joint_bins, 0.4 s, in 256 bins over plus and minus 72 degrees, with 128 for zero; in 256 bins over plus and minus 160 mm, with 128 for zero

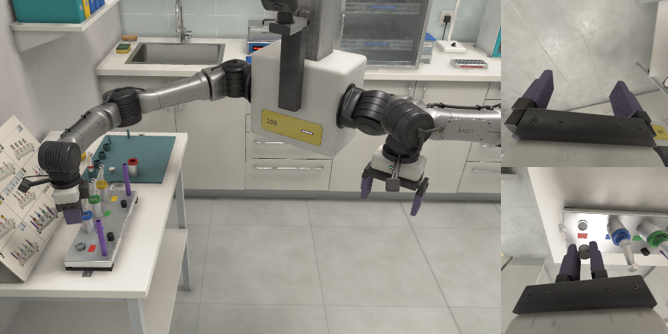R joints 85 33 -80 60 83 -94 70, 673 -297 134, -1 0 -100, -70 -72 1, 18. L joints 142 73 -123 116 110 -100 41, 400 398 303, 0 0 -100, 0 -100 0, 94. Torso joints 325. Base. Camera 1210 562 851, -72 -45 -53, -54 84 2

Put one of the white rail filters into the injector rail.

121 126 124 123 126 138 126 1 128 128 128 128 128 128 128 255 129 128 128 128
